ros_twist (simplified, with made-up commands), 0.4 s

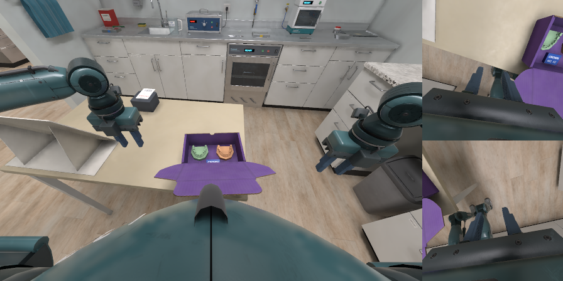R 313 -332 992, -1 1 -100, -18 -98 0, 40. L 401 249 1000, 1 -1 -100, 0 -100 1, 40. Base. Head 0 49. Camera 108 0 1344, 66 0 -75, 0 -100 0

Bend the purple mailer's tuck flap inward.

right_twist: {linear: {x: 0.000, y: 0.000, z: 0.000}, angular: {x: 0.00, y: 0.00, z: 0.00}}
right_gripper: {position: 0.040}
left_twist: {linear: {x: 0.000, y: 0.000, z: 0.000}, angular: {x: 0.00, y: 0.00, z: 0.00}}
left_gripper: {position: 0.040}
cmd_vel: {linear: {x: 0.009, y: 0.031}, angular: {z: -0.085}}
head: {pan: 0.00, tilt: 0.00}
